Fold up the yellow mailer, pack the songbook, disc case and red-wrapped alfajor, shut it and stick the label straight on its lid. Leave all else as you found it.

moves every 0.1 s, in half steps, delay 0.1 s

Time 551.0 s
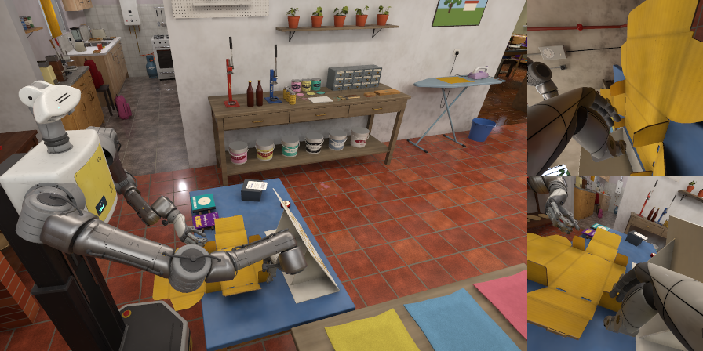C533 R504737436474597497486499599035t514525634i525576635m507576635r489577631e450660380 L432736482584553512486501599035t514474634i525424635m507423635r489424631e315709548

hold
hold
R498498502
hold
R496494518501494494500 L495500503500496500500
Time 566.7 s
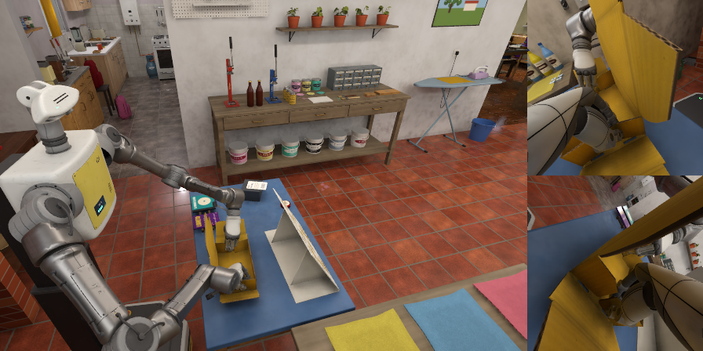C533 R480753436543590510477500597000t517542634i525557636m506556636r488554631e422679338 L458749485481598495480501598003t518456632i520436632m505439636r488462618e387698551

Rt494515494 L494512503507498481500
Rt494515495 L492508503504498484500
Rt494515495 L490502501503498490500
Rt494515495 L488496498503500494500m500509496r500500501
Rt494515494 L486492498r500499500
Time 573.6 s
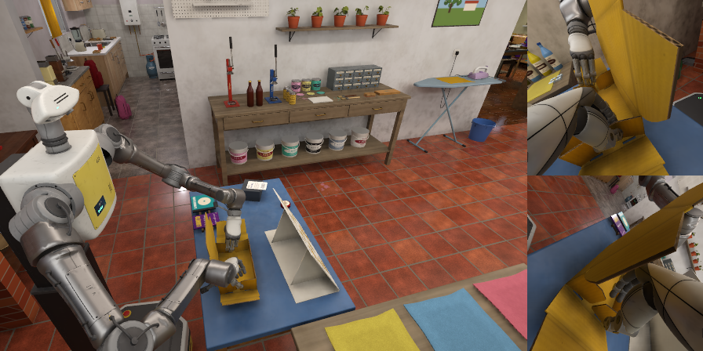C533 R476740433536593509478499598035t514525635i525576635m506576635r488577632e425669332 L459750485480598495480501598002t518455632i520436632m505437637r489467607e389697551

R519456466495504538500
R521456450497504538500
R518462442504502531500
R516472442509500523500
R514482441510498518500
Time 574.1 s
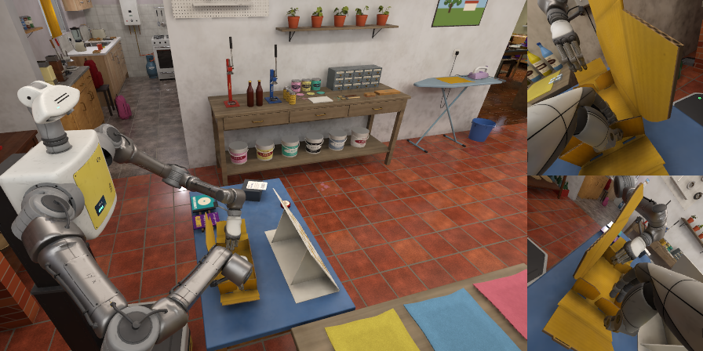C533 R479730421508599507481494598035t514525635i525576635m506576635r488577632e430655329 L459750485480598495481501598002t518455632i520436632m505437637r489467607e389697551

R514486441510498516500
R516494431516500514500
R518504416526500514500
R515524419533500511500
R513542437533500509500
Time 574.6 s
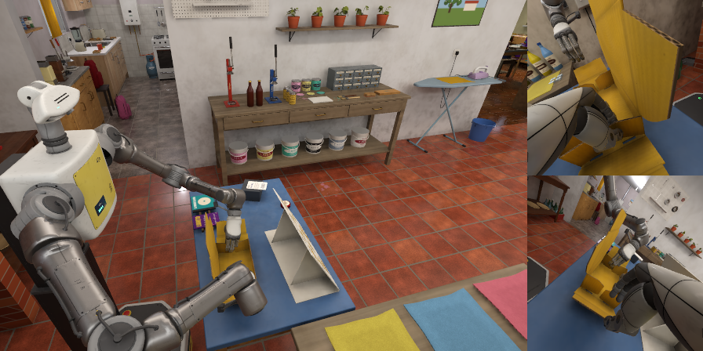C533 R482728405496598521482478596035t514525635i525576635m506576635r488577632e425656324 L459750485480598495480501598002t518455632i520436632m505437637r489467607e389697551

R507540465522500505500
R502518488
R500502500500500500500
hold
hold
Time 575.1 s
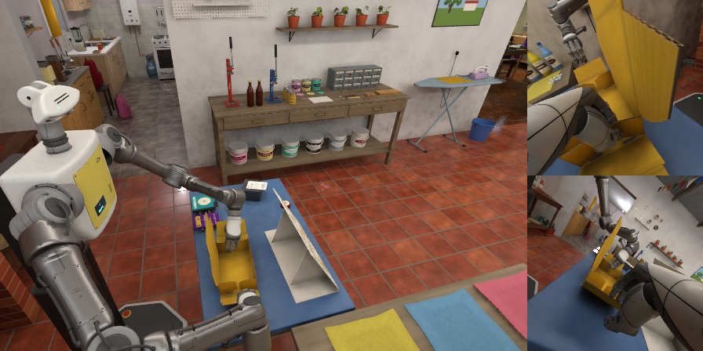C533 R484734397493592538483462591035t514525635i525576635m506576635r488577632e422665326 L459750485480598495480501598002t518455632i520436632m505437637r489467607e389697551

hold
hold
R499500504
R501502506
hold
hold
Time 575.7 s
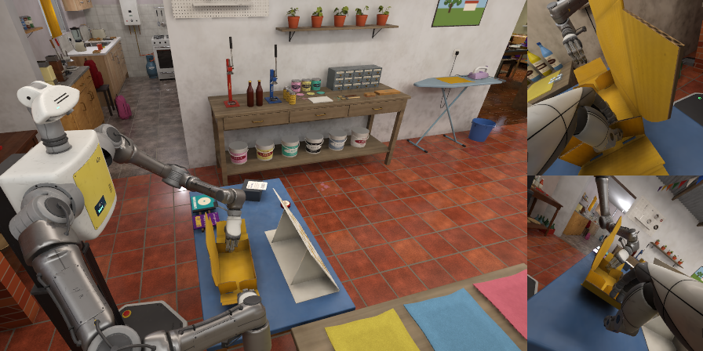C533 R484735397493593537483462591035t514525635i525576635m506576635r488577632e422665326 L459750485479598495480501598002t518455632i520436632m505437637r489467607e389697551

hold
R504528501510498501500t500499500i500501500m500501500r500501500
R505554507518498504500
R498546530518500504500e512544546
R490518555514500502500e506526529
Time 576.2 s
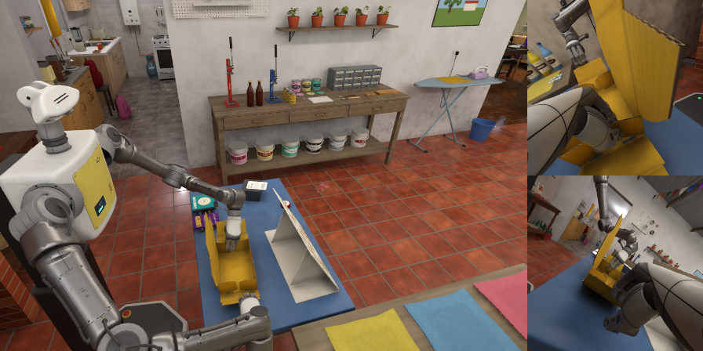C533 R485742399490588546483453587035t514525635i525577635m507574634r488577631e423672333 L459750485479598495480500598002t518455632i520436632m505437637r489467607e389697551

R486506575m500503501e505518523
R485504581498500500500m500504501e506510517
R485500577492500499500m500503501
R486496571492500499500
R487494567494500501500
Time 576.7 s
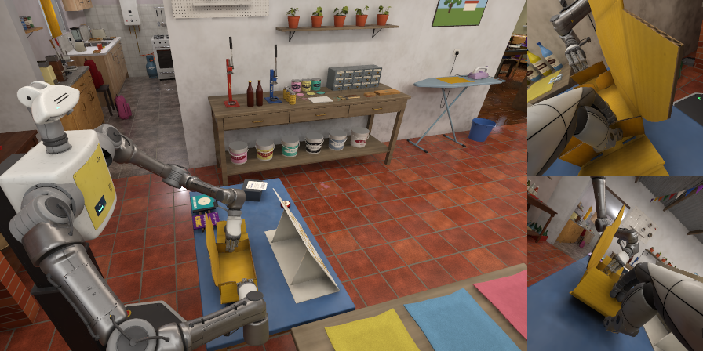C533 R481742418490588546483453587037t514524635i525576635m507578635r488578632e425674337 L459750485479598495480501598002t518454632i520436632m505437637r489467607e389697551

R487494567493500505500
R487498567491500509500e524494528
R487500565488500511500e530490532
R488506555483500508500m500500501
R492512543477498505500
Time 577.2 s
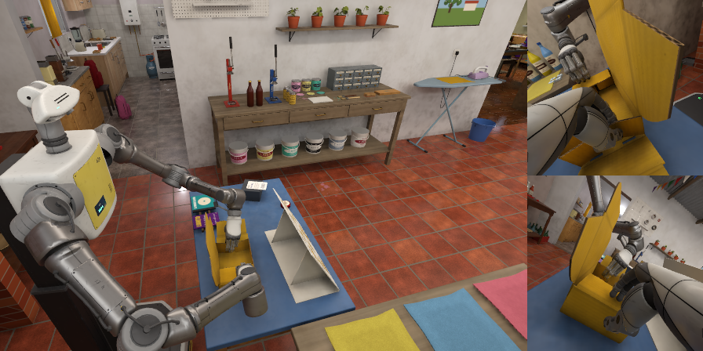C533 R478742434484591538486460591037t514524635i525577635m506578635r488578632e431672343 L459750485479598495480501598002t518454632i520436632m505437637r489467607e389697551

R496516530469496502500m500500501
R497518520464496497500
R498518514463496493500m500499501
R499518510463496491500e536460529
R499520508463496489500t500501499
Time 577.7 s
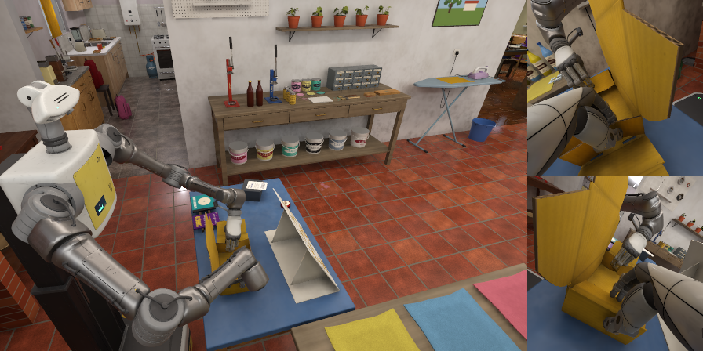C533 R477746438486599508482490598039t514523635i525577635m507578636r488578632e440664350 L459750485480598495480500598002t518454632i520436632m505437637r489468606e389697551

R499522506463496489500
R497524504463496487500m500498499
R498522502467496487500t500502500
R498514500479498491500t500501500
hold
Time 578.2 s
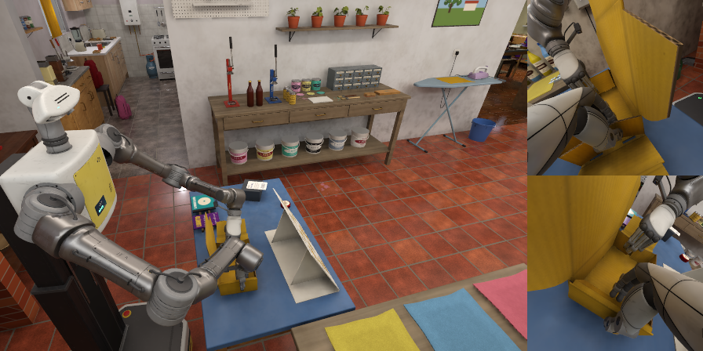C533 R478752437496598479480520596037t514524634i525577635m507577635r488578632e446659359 L459750485480598495480501598002t518454632i520436632m505437637r489468606e389697551

hold
R500500500
Rt500501500i500499500r500498500
R500500498502500500500t501504500i500495500r500494500
R501500496506500501500
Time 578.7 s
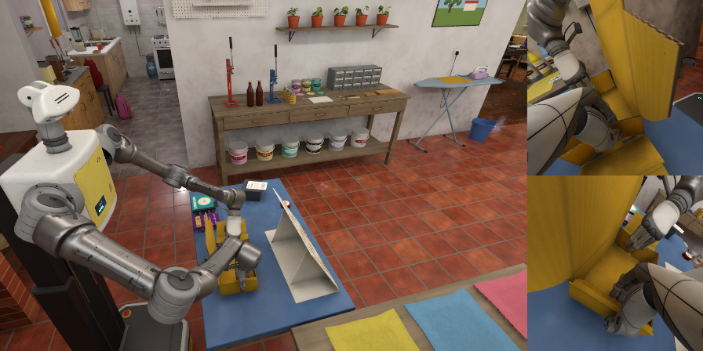C533 R478752437497598479480520596035t514526634i525576635m507577635r488575632e445659358 L459750485480598495480501598002t518454632i520436632m505437637r489468606e389697551

R501500496506500501500t500501500i500501500r500494500
R501500496506500501500t500507499i499496499m500498499r500498499
R501500496506502501500t500507499r501498499
R501500496506502501500t500507498i500495499m500497499r501497499
R501498496506500503500t500507498i500495499m500497500r500498499
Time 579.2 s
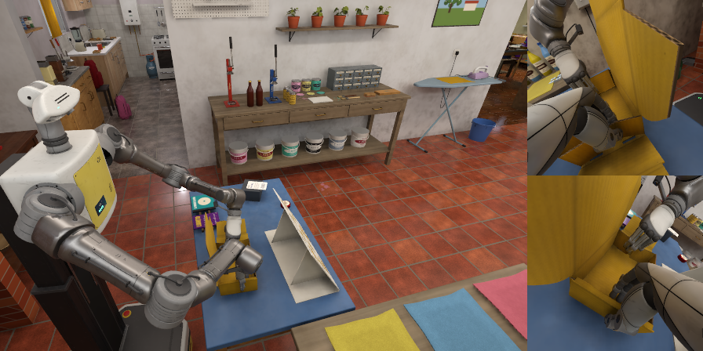C533 R478752437496599485480514597029t515529634i525573635m507575634r489572631e444660356 L459750485480598495480501598002t518454632i520436632m505437637r489468606e389697551

R501500496506500503500t500508498i500495499m500497500
R501500496506500501500t500508498i499495499r500498500
R499498496506500501500t500509498i499494499m500497499
R498498498506502501500t500509498i499494499m500497499r500498500
R500500498506502501500t500510498i500494499r500497499
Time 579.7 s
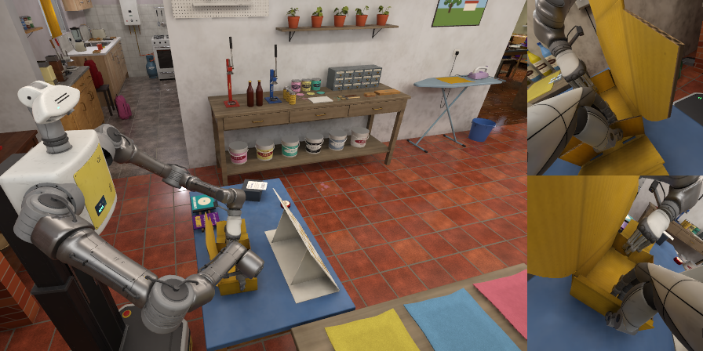C533 R478752436495599490480509598021t516533633i524570635m507571634r489570631e443661354 L459750485480598495480501598002t518454632i520436632m505437637r489468606e389697551

R500500498506500501500t500512497i500493498m500497500
R498498498506500501500t500513497i500492498m500497500
R498498498506500501500t500513497i499492498m500497500
R498500498508500503500t500514496i499492498m500496499
R498500500508500503500t499515495i499491498m500496499
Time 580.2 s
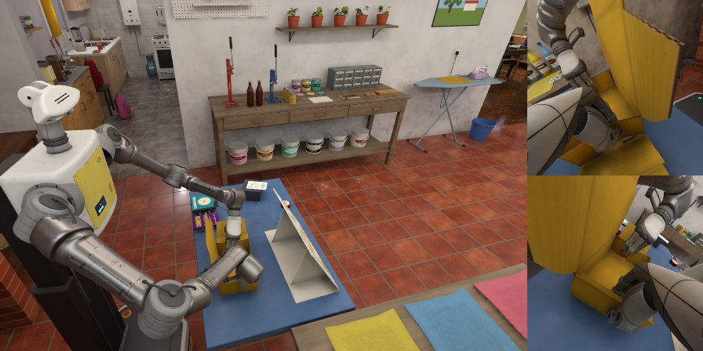C533 R478752435493600496481502598013t517537633i524566634m507567634r489568630e441662351 L459750485480598495480500598002t518454632i520436632m505437637r489468606e389697551

R498498500506500501500t499516494i499491497m500496499r500499500
Rt499517494i499492497m500497499
Rt499517494i499492497m500497499
Rt499517494r500499500
Rt499519493i499492498m500497500
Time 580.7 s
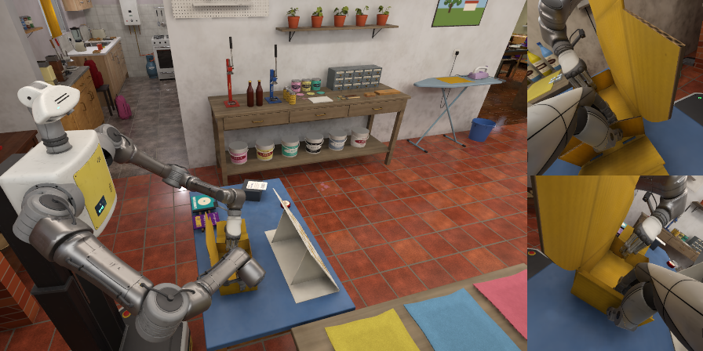C533 R478752434493600499481500598005t517541632i524561634m507563633r489567630e440663350 L459750485480598495480500598002t518455632i520436632m505437637r489468606e389697551

Rt499520492i499491497r500499500
Rt499521492i499490497m499496499r500498500
Rt499522491i499489496
Rt499522491m500496498
R497498506498500500500t498520492i499491497r500499500
R497502508488500498500t497517494i499492498m500497499e514488518
R497508510478498497500t497515494i499494498e522480531
R496514512473496494500t496514495m500498499
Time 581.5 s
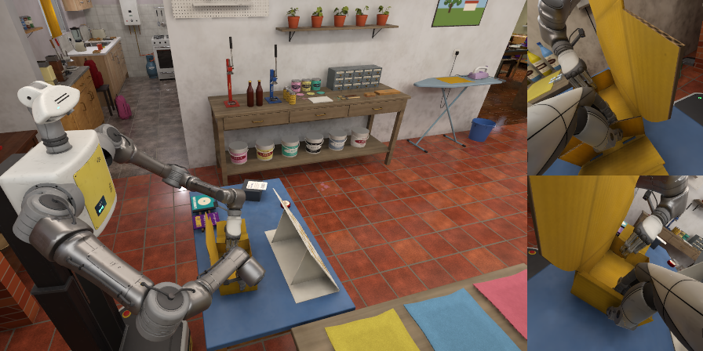C533 R478752434494600494481505598005t517540633i525560634m506561633r489564630e443660353 L459750485480598496480500598002t518454632i520436632m505437637r489468606e389697551

R497518510473498494500t496514495i499496498
R497520508475498494500t496513496i499497499
R497518508476498497500t495513496m500500501
R497514506484498498500t495514495i500498500
Rt495514495
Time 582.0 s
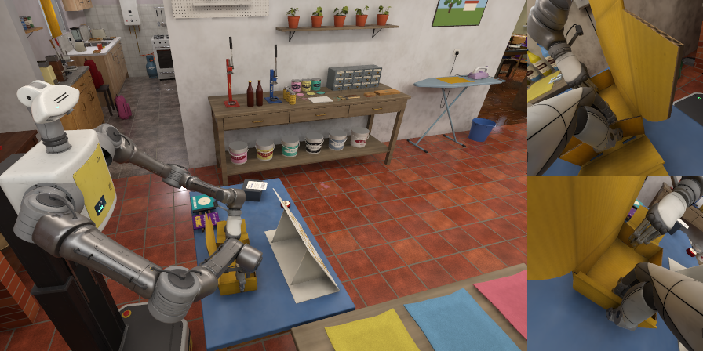C533 R478754435498596473480526594006t517538633i524560634m507561633r489564630e446658360 L459750485480598495480500598002t518454632i520436632m505437637r489468606e389697551

Rt495514495
Rt495514495m500499499
Rt494513495 Lt502491496m500505498r500497504
Rt494513495 Lt501497499m500502499r500499501
Rt494513495 Lt500501500m500499500r500499500
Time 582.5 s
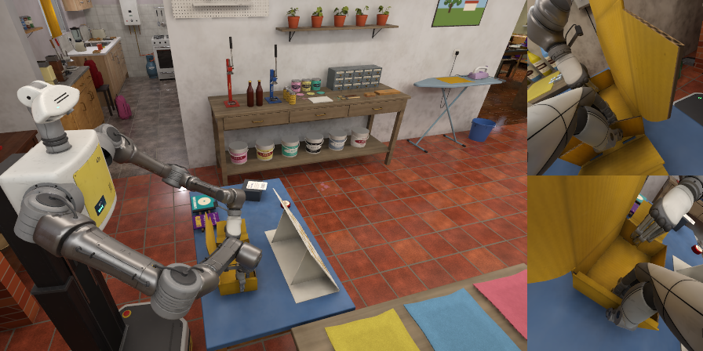C533 R478755435499596470480529594006t517538633i525561635m507561633r489564630e447658362 L459750485480598495480500598002t518455632i520436632m505436637r489468606e389697551

Rt494513496i500498499 Li500499500r500498501
Rt494513496 Lt500501500i500498500r500497503
Rt494513496 Lt500501500m500499500r500495505
Rt494513496 Lt499507501i501493502m500496499r500484515
Rt494513496 Lt497515502i501487503m501490499r500465525
Rt494513496 Lt497516502i503484503m501490499r500452527
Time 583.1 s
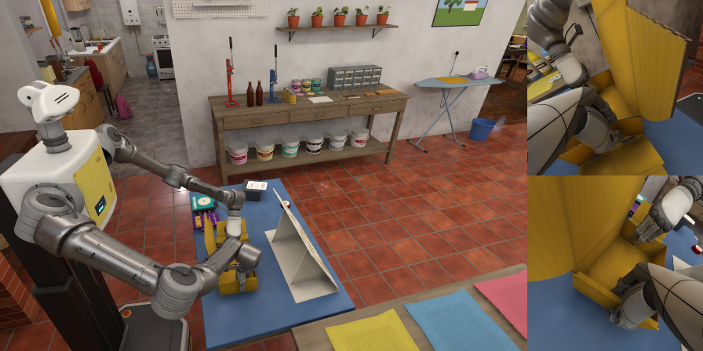C533 R478755435498596470480529594006t517539633i525561634m507561633r489564630e447658362 L459750485479598495480500598009t517458632i520433633m505433637r488468604e389697551

Rt494513495m500498499 Lt498511501i504489501
Rt494513496 Lr499485505
Rt494513496 Li502499500m501500500r500499501
Rt494513496 Lt500501500i501501500m501500500
Rt494513495 Li500502500
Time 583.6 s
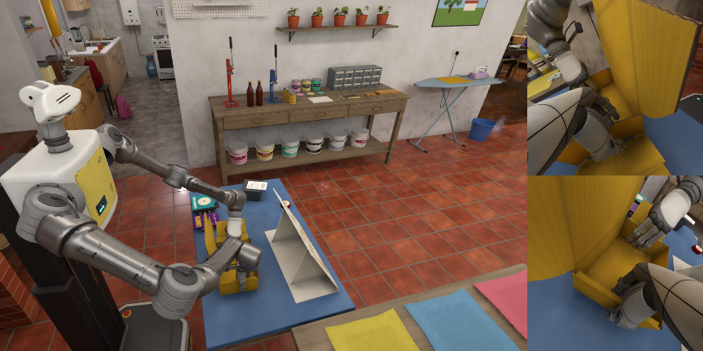C533 R478755435498596471480529594006t517539634i525561634m507562633r489564630e447658361 L459752485478597495480500598037t515474634i524417635m506424636r489423631e389697550

Rt494513495 L498494500i500502500
Rt494513495 L498464500i500502500
Rt494513495 L500432502i500503500
Rt494513495 L505420511501500496500i500503500
Rt494512495 L513426526501500490500i500503500
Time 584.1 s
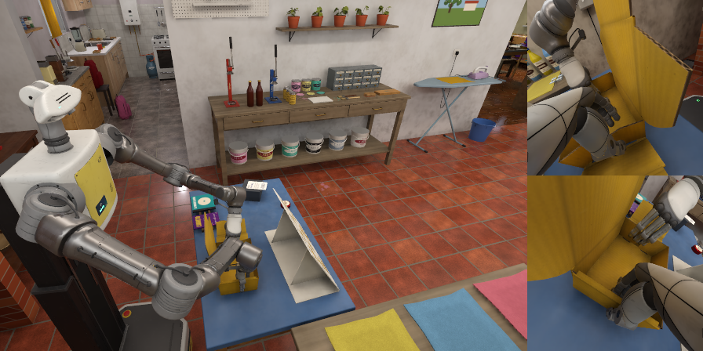C533 R478755435498596471480528594006t517539633i525562634m507562633r489564630e447658361 L459742486478597495480500598036t514474634i525421635m507424636r489423631e390694554

Rt494512496m500497499 L521442555503502480500
Rt494513496 L527460581502502472500
Rt494513496 L515474581497500477500
Rt494513496 L499480568492500485500
Rt494513496 L489482561487500490500
